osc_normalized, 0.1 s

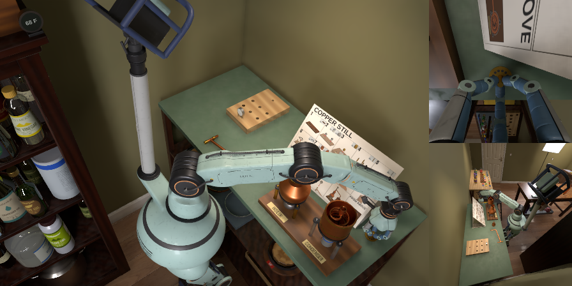R 514 -449 890, 0 0 -100, 86 -50 0, 6, tips 0 -12 146, 10 6 146, -8 4 147. Base. Camera -357 -644 2157, 38 54 -75, 82 -57 0

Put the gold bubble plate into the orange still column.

[0.001, 0.000, 0.056, 0.000, 0.000, 0.000, 1.00, 0.000, 0.000, 0.000, 0.000, 0.000, 0.000, 0.000, 0.000, 0.000, 0.000, 0.000, 0.000]
